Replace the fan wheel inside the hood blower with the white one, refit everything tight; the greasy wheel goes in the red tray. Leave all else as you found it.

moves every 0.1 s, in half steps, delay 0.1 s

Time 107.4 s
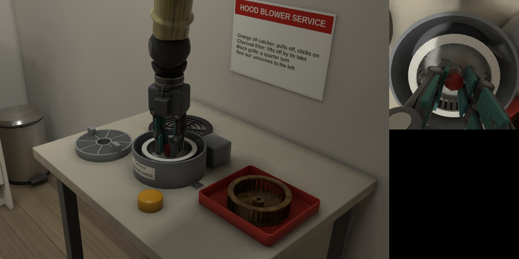C526 R489615467500600499590500457024e493447419

R497500500500610500500
R496500502500610500500e449490533
R496500502500608500500
R496500502500606500500
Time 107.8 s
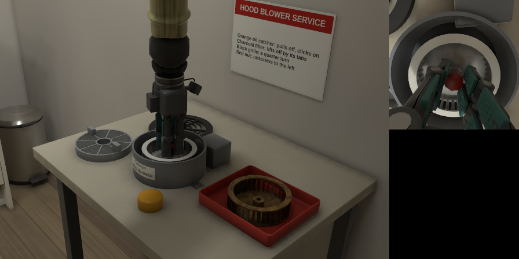C526 R489615466500600499529499404024e483444426

R496500502500606500500
R496500502500600500500
R496500502500582500500
R496500502500558500500
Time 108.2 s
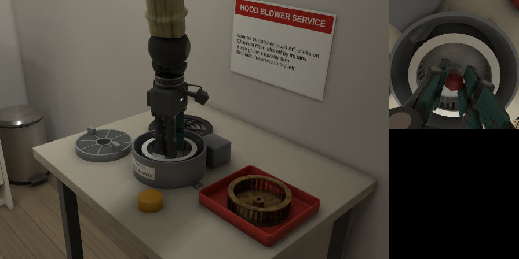C526 R489615466500600499452499412024e476443430

R496500502500530500500
hold
hold
R496500502500500500513
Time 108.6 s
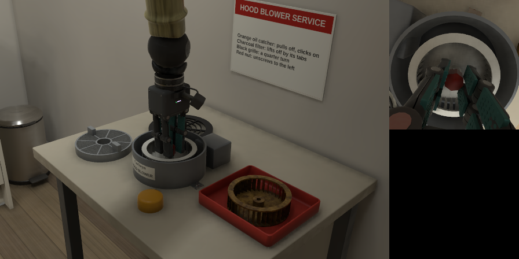C526 R489615466500600499430499429024e476443430

hold
hold
hold
R500500500500496500500
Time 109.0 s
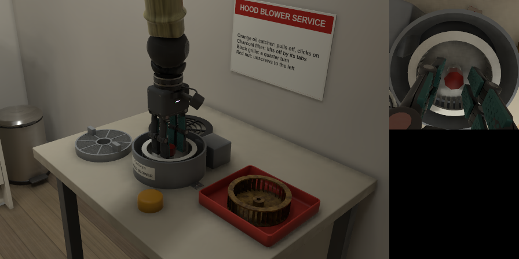C526 R488616467500600499430500429037e476443430

R500500500500482500500e519504490
R500500500500462500500
R501500498500432500500
R500498500500406500500
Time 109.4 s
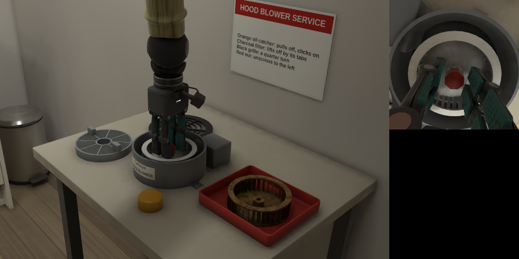C526 R488616467500600499441499419037e479444428

R500498500500396500500
R498500499500396500500
R498502499500396500500
R500500500500396500500
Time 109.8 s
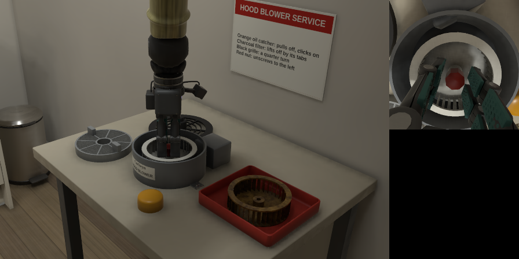C526 R488615467500600499512499401037e488445423

R502498501500396500500e555522462
R500498500500396500500e553522461
R500500500500396500500e550524461
R500502500499396502500e546526463
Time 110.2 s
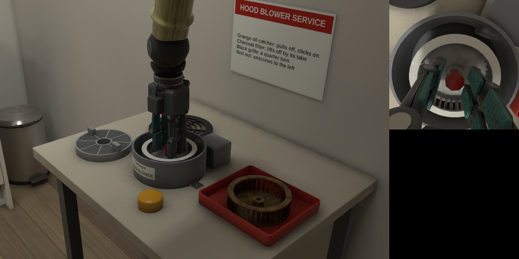C526 R488615467501600499579499439037e500450414

R500500500499396502500
R500498500502394501500
R498500499502394501500e534522468
R498500499500396500500
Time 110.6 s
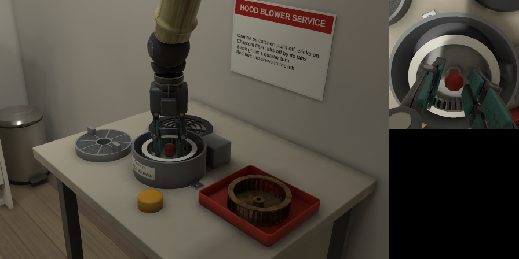C526 R489615467500600499597500524037e511457405

R499500502500396500500
R500500500500396500500
R501500498500394500500e521516478
R500500500500394500500
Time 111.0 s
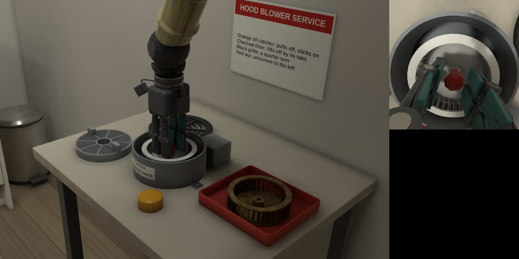C526 R488616467500600499559501581037e516461400

R497500500500394500500
R497500500500396500500
R500500500500398500500
R500500500500400500500e509508489
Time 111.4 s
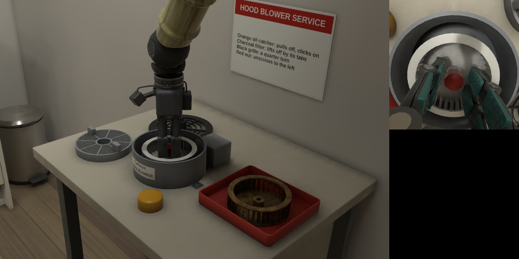C526 R488616467500600499483501599037e519465396

R500500500500400500500
R497498500500400500500
R498500499500400500500
R500500500500400500500
